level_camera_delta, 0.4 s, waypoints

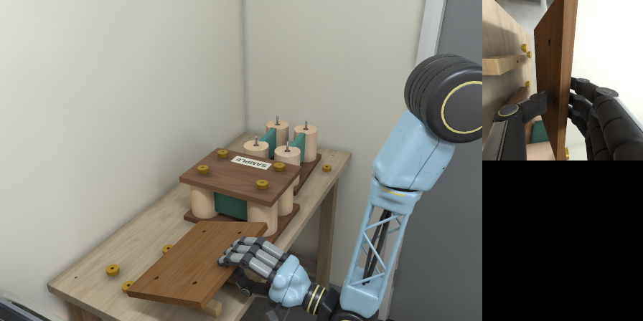R -35 629 731, -87 -17 47, 15 -99 -8, 13, tips 0 -28 174, 30 10 178, 0 9 179, -30 9 178. Base. Camera 754, -1 47 88, 100 3 0

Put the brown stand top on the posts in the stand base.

R501455498512500523487t500524492i500485493m500482491r500484492 B500500500
